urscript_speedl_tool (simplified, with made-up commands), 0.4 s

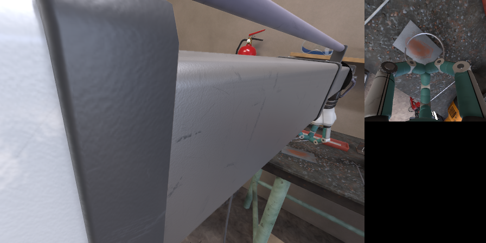R 504 280 564, 17 97 17, 95 -12 -29, 1, tips 0 -7 132, 8 3 133, -8 5 132. Camera 1154, 4 40 91, 100 -9 0

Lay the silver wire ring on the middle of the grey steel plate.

speedl(in_tool([-0.003, 0.027, 0.006, 0.03, -0.08, 0.06]), a=5)
rq_move(255)
set_thumb([0.000, 0.000, 0.000])
set_index([0.000, 0.000, 0.000])
set_middle([0.000, 0.000, 0.000])
